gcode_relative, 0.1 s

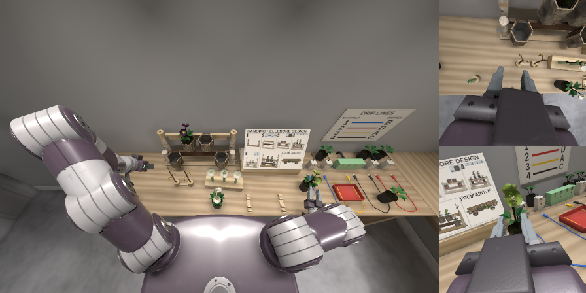R 358 -567 951, 94 -34 -1, -34 -94 -2, 34. L 409 374 1152, 49 -8 -87, -16 -99 0, 40. Base. Head 0 52. Camera 17 -1 1808, 62 0 -78, 0 -100 0

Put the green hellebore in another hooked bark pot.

T1 G91 G1 X7.7 Y-3.0 Z0.1 A0.0 B0.0 C1.0 S34.3
